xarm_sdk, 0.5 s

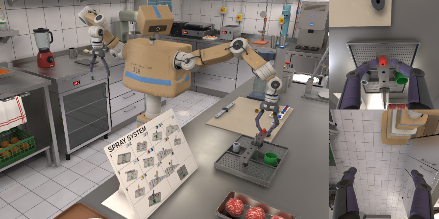R 288 -192 289, 0 0 -100, 0 100 0, 126, tips 0 -74 146, 0 74 147. L 93 766 109, 16 1 -99, -2 100 1, 31, tips 0 24 146, 0 -24 147. Base. Camera 1449 1065 774, -76 -51 -40, -56 83 1
right.set_servo_cartesian([287.7, -192.0, 289.4, -180.0, -0.1, 179.9])
right.set_gripper_position(850)
right.move_thumb(0.0, -74.4, 146.1)
right.move_index(0.0, 73.6, 146.7)
left.set_servo_cartesian([93.4, 766.0, 109.0, 179.6, 9.4, -178.9])
left.set_gripper_position(209)
left.move_thumb(0.0, 23.6, 145.9)
left.move_index(0.0, -24.1, 147.0)
base.move(0.0, 0.0, 0.0)

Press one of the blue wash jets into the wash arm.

right.set_servo_cartesian([287.6, -192.3, 289.3, -180.0, -0.1, 179.9])
left.set_servo_cartesian([38.2, 762.9, 118.2, 179.2, 7.8, -192.4])
left.move_thumb(0.0, 23.5, 145.9)
left.move_index(0.0, -24.0, 147.0)
